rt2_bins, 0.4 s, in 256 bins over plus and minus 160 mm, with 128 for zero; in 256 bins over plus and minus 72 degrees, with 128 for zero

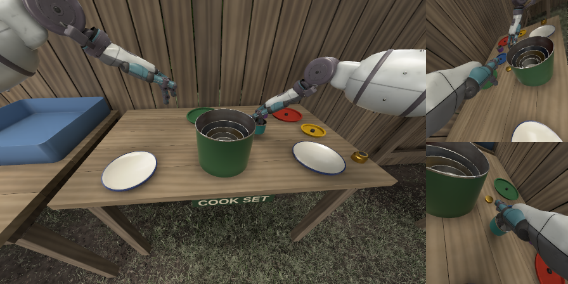R 780 -308 90, -9 -9 -99, 70 71 -12, 0, tips 73 128 91, 30 108 155, 7 154 150. L 723 175 239, 0 1 -100, -64 76 0, 0, tips 73 -128 91, 30 -112 155, 6 -160 147. Base. Head -4 39. Camera 265 -6 436, 77 -5 -63, -7 -100 0

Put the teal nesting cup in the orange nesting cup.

0 108 152 196 128 128 128 255 128 128 128 128 128 128 125 129 128 128 128 128 128 128 128 255 128 128 128 128 128 128 128 128 128 128 128 128 128 128
